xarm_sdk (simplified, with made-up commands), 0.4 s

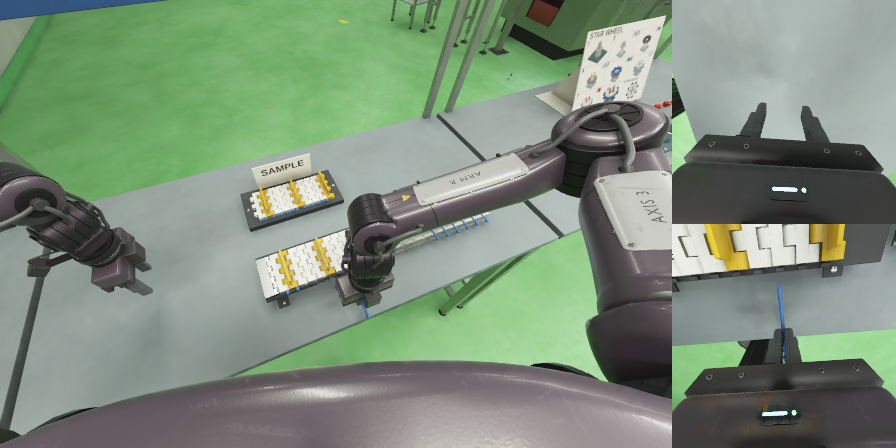R 327 -80 57, 0 -1 -100, 29 -96 1, 3. L 395 397 112, 0 0 -100, 95 32 0, 50. Base. Camera 127 -4 666, 56 -5 -83, -8 -100 0
right.set_servo_cartesian([326.8, -80.2, 57.5, 179.6, 0.3, 17.0])
right.set_gripper_position(27)
left.set_servo_cartesian([394.6, 397.3, 111.9, 179.9, -0.2, 108.8])
left.set_gripper_position(385)
base.move(0.0, 0.0, 0.0)

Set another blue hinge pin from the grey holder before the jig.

right.set_servo_cartesian([305.5, 5.4, 57.1, 179.7, 0.3, 17.2])
right.set_gripper_position(0)
left.set_servo_cartesian([394.3, 397.1, 111.5, 180.0, -0.2, 108.8])
base.move(0.2, 0.1, 0.0)
